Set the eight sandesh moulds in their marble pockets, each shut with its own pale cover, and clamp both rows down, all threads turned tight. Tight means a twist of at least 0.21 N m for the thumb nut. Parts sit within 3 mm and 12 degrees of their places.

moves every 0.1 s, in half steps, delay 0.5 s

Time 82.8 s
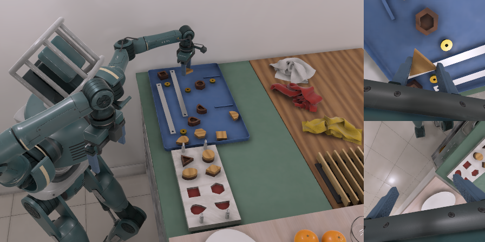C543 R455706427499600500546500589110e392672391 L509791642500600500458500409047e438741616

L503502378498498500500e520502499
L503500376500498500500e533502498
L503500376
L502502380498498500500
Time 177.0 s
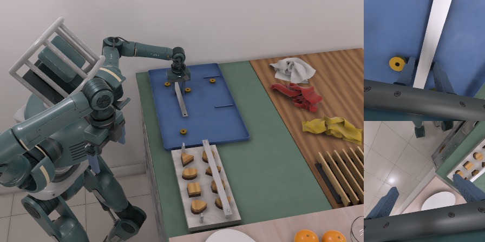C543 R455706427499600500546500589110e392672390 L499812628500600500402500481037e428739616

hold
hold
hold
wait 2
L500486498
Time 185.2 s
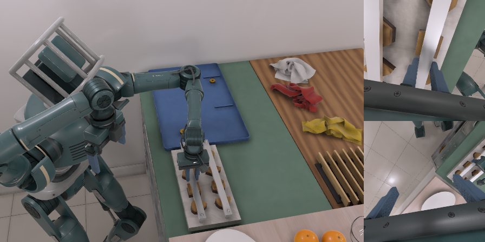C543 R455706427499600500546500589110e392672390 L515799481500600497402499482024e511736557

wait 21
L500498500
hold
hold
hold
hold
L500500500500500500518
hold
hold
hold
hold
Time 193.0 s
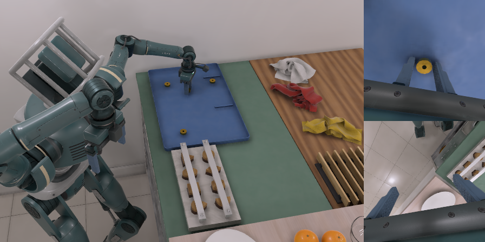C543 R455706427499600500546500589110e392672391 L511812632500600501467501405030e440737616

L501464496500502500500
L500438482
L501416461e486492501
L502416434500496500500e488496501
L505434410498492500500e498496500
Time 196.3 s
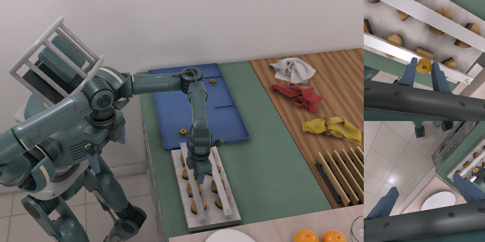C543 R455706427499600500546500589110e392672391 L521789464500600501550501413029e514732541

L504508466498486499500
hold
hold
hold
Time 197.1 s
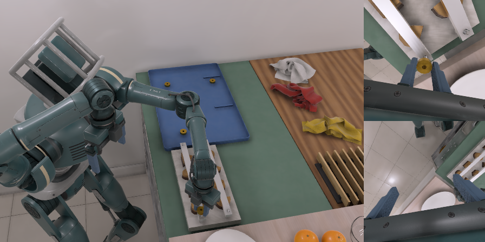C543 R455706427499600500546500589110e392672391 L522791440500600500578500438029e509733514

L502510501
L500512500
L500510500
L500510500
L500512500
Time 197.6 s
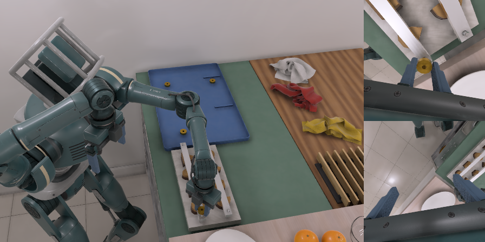C543 R455706427499600500546500589110e392672390 L523791440500600500578500438029e509734514

L500510500
hold
hold
hold
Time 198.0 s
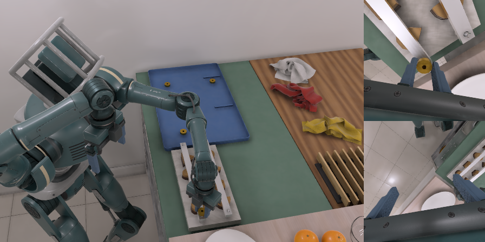C543 R455706427499600500546500589110e392672390 L523794440500600500578500438029e509735514

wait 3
L502504501500548500500
L502504501500596500500
L502504501500614500500
L502504501500618498500
L500504502500618498500
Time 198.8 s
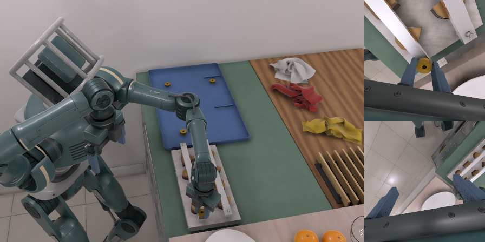C543 R455706427499600500546500589110e392672390 L523795440500600500578500438029e509736514

L500504502500618498500
L500504502500618498500
L500504502500618500500
L503504503500620500500
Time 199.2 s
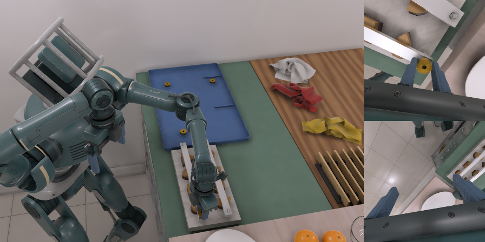C543 R455706427499600500546500589110e392672390 L523795440500600500524500403029e509736514

L503504503500618500500
L503504503500616498500
L503504503500618498500
L503504503501618498500
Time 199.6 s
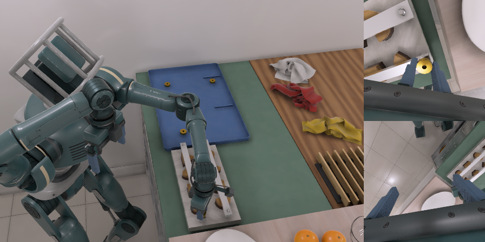C543 R455706427499600500546500589110e392672390 L523795440501600500441500419029e509736514

L503504503501616498500
L503504503501620498500
L503504503500618498500
L503504503500618498500
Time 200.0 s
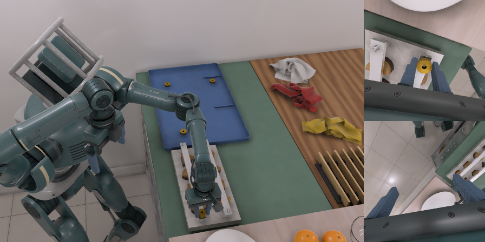C543 R455706427499600500546500589110e392672390 L523795440501600499400501494029e509736514

L505504503500616498500
L505504503500618498500
L505504503500618498500
L504502501500618498500
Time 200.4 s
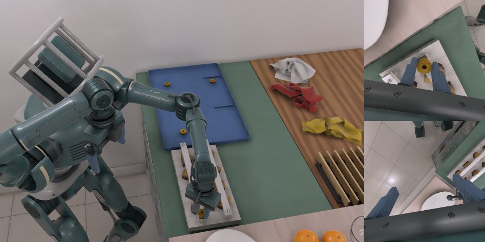C543 R455706427499600500546500589110e392672390 L523795440500600499431501572029e509736514

L504502501500618498500
L504502501500616498500
L504502501500610498500
L504502501500570498500
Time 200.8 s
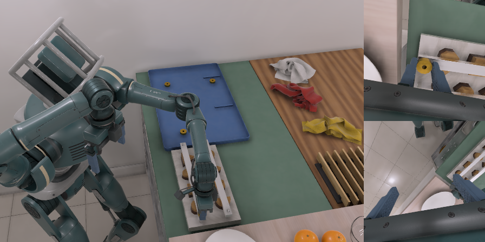C543 R455706427500600500546500589110e392672390 L523795440500600499510501599029e509736514

L502502501500528498500
hold
hold
L502502501500500500500
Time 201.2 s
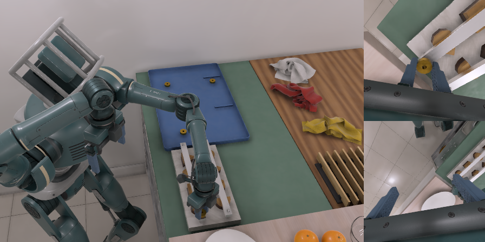C543 R455706427499600500546500589110e392672390 L523795440500600500582500557029e509736514

hold
hold
L500500500
hold
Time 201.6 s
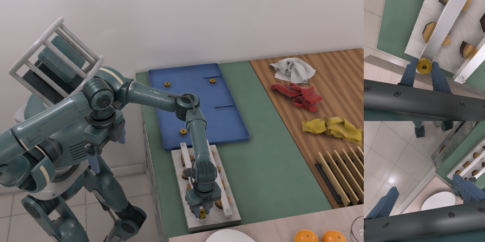C543 R455706427499600500546500589110e392672390 L523795440500600500592500538029e509736514

hold
hold
L500500500500500500513
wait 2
L500500500
hold
L500488508500502500500
L499472521
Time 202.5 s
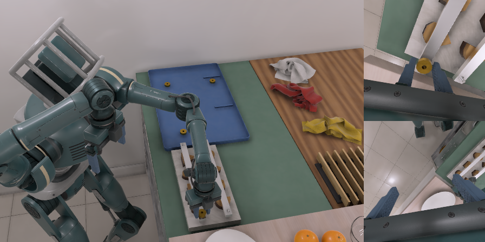C543 R455706427499600500546500589110e392672390 L523795440500600500592500538042e509736514

L498464550500496500500
L495468580500486500500
L493476598500470500500
L490486603500454500500
L489494606500444502500
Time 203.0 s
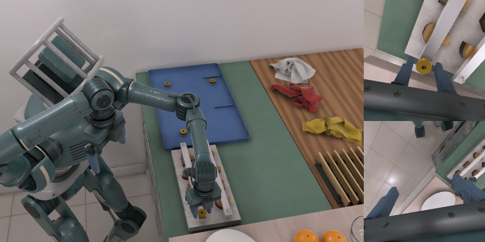C543 R455706427499600500546500589110e392672390 L523792442500600500593500538042e510735516

L489498606502440501500
L489500608502436501500
L489500608502432501500
L490500610500428500500
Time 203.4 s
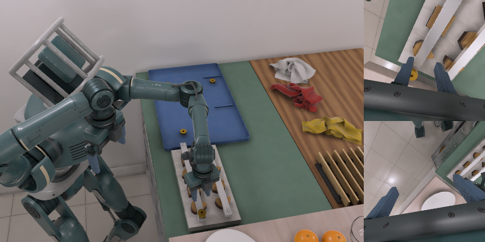C543 R455706427499600500546500589110e392672390 L521787459501600499586500552042e513732536

L489502608500426500500
L489502606500424502500
L489500608502420501500
L489500608502418501500
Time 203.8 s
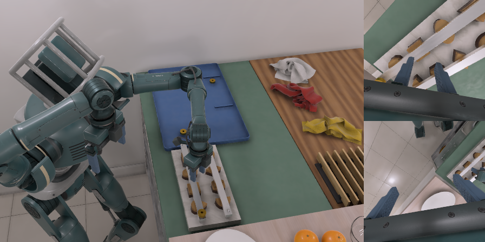C543 R455706427499600500546500589110e392672390 L519787481501600499554500584042e511732559

L487500608500414502500
L487502606500410502500
L487502606502408500500
L488506604502406500500
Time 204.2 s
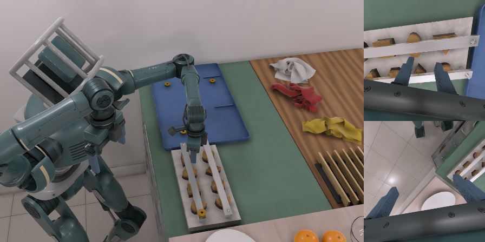C543 R455706427499600500546500589110e392672390 L516787504501600499502501600042e501733581

L488514604500404502500
L485530598500404502500
Re500500500 L483544591502406500500e413504540
L482558568502418500500
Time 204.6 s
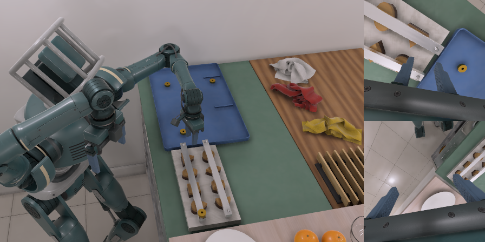C543 R455706427499600500546500589110e392672390 L513787528500600500440501580042e484733600

L485568547500432500500
L490562525500456502500
L496544509500478500500
L499524502
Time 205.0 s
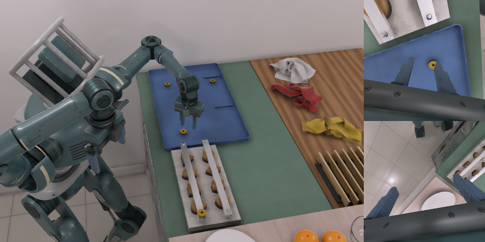C543 R455706427499600500546500589110e392672390 L510791549500600500402500521042e465733611

hold
L500502500500500500500
hold
hold
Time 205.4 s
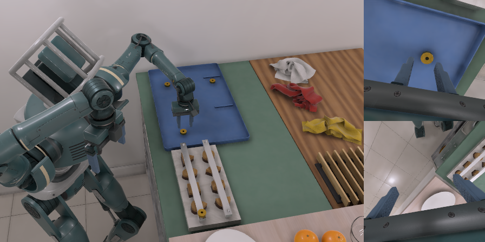C543 R455706427499600500546500589110e392672390 L507804558500600500402500478042e459733613

L497502497
L492506494
L493512496500502500500
L498514499
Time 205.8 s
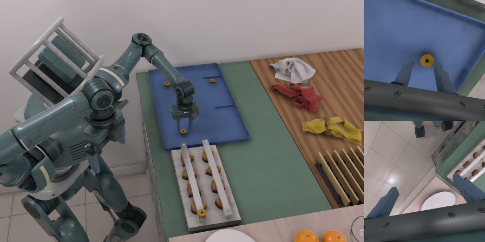C543 R455706427499600500546500589110e392672390 L507806558500600500403500477042e459733613

L500516500
L500516500
L500514500
L500512500
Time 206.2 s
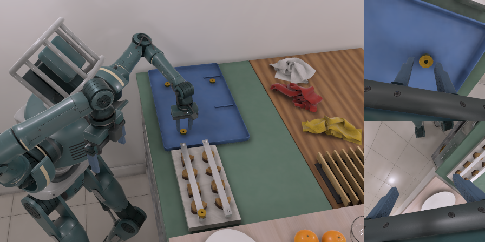C543 R455706427499600500546500589110e392672390 L506807558500600500403500477042e460733613

hold
hold
hold
L500500500500500500476
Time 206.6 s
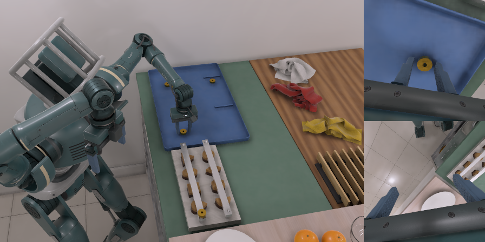C543 R455706427499600500546500589110e392672390 L506811558500600500403500477042e461733612

hold
hold
hold
hold
hold
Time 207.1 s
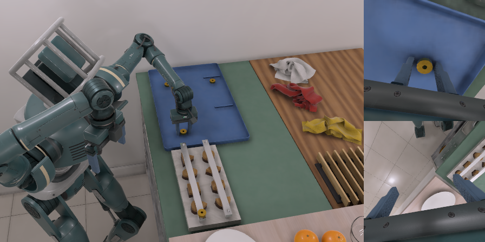C543 R455706427499600500546500589110e392672390 L506812557500600500403500477042e461733612

L500492500
L502470500
L508444492500496500500
L519422475500486500500
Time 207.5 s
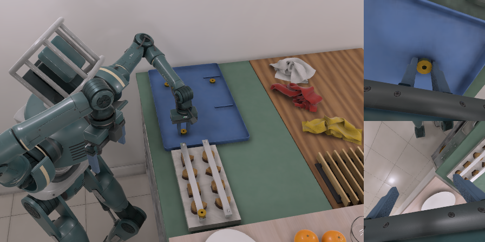C543 R455706427499600500546500589110e392672390 L506812557500600500403500477027e461733612

L528416452500476500500
L534430426500464502500
L535450405500456502500
L536470393502452500500
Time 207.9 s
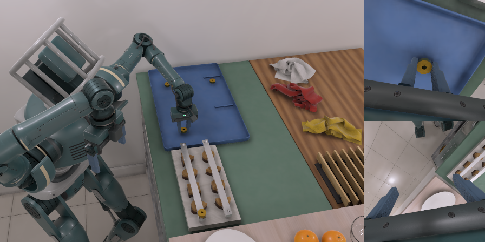C543 R455706427499600500546500589110e392672390 L507806557500600500403500476027e460733613

Re500500500 L537486390502450500500e601496426
L537494390500446500500e595492417
L537498388500440498500e585492409
L535500389500436498500
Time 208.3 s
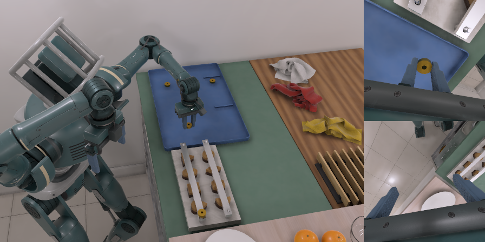C543 R455706427499600500546500589110e392672390 L514791542499600500412499453027e475734606

L537500388500434500500
L537500388498430500500
L537500388500426498500
L537500390500422498500
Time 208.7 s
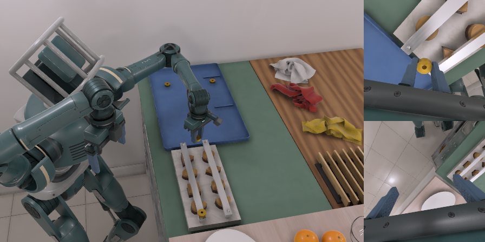C543 R455706427499600500546500589110e392672390 L522789518499600501438500422027e496732588

L536500386500416498500
L535500389500414498500e519492391
L535500391500412498500e510494389
L537500390500406498500
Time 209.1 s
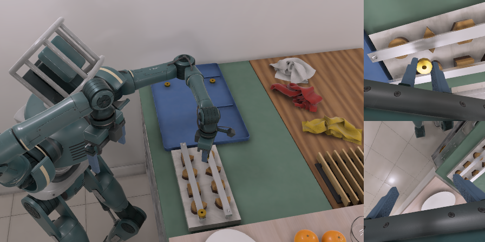C543 R455706427499600500546500589110e392672390 L530789494499600500484500401027e509732566

L535502391498404500500
L532504402498410499500
L527506417500422498500
L521508441500448498500
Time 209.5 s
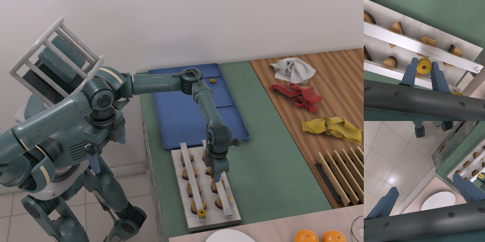C543 R455706427499600500546500589110e392672391 L537789470500600500546500411027e513732541

L514510464500472498500
L509506487500488498500
L504502499
hold
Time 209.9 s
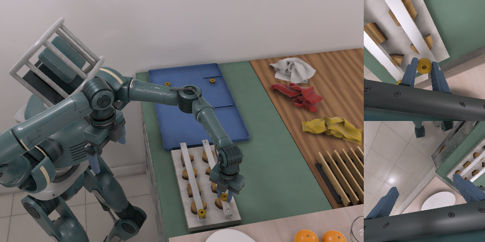C543 R455706427499600500546500589110e392672391 L544790449500600500591500458027e510733516

hold
hold
hold
L500502502
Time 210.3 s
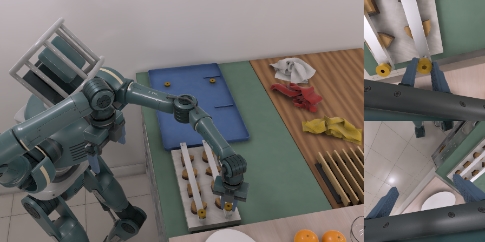C543 R455706427499600500546500589110e392672391 L546791444501600500595499470027e508734509

L501506504
L501508504
L500510502
L500510500
L501510498
L501510498
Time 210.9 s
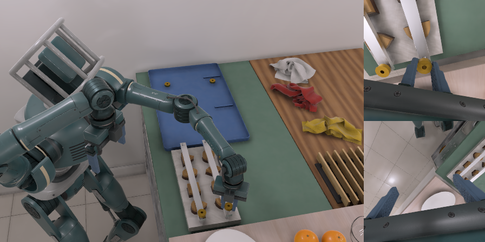C543 R455706427499600500546500589110e392672391 L546791445501600500595499470027e508734509

L500510500
L500508500
hold
hold
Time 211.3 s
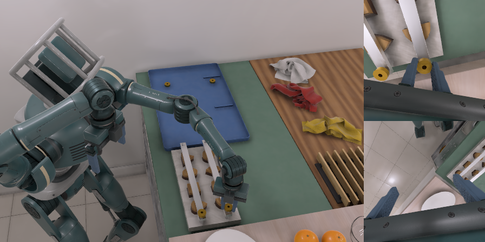C543 R455706427499600500546500589110e392672391 L546794445501600500595499470027e508735509

hold
hold
hold
hold
L502502500500548500500
